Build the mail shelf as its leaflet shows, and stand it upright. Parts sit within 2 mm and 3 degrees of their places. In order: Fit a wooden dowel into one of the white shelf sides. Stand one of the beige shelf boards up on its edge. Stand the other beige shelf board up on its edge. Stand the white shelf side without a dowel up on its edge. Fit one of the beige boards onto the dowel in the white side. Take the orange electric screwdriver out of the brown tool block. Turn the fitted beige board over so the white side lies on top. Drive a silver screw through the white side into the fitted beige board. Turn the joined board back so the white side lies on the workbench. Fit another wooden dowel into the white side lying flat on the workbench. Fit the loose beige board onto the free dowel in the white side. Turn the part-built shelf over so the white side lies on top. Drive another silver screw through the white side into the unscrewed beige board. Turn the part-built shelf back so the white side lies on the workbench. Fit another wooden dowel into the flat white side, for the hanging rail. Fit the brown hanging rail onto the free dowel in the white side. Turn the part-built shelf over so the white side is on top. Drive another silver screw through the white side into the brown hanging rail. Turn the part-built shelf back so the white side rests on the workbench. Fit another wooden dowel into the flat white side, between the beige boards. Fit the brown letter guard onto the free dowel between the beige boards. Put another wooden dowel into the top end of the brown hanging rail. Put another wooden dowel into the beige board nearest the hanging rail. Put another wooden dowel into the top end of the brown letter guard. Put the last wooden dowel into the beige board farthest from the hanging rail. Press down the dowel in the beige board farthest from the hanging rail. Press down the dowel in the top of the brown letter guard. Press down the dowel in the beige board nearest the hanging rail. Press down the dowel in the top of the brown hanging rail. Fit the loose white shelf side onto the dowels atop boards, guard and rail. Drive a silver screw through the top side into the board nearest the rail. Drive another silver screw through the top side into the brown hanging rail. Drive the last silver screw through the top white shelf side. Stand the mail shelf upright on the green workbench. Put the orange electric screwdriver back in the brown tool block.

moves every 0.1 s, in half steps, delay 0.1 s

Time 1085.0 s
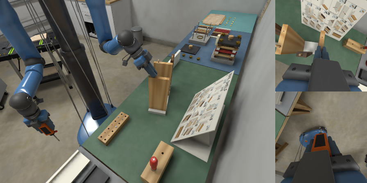C545 R368669353500600500404500470046e345609429 L517620397556581482469500405006e446609468

L502518501
hold
L500516500
L500508500501500503500
L499500502500498500514
L497498501
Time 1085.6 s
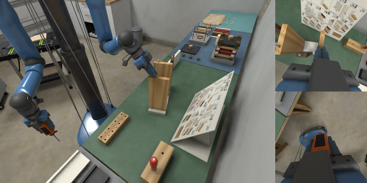C545 R368669353500600500404500470046e345609429 L517620397556581482469500405006e446609468

hold
hold
hold
L502498501
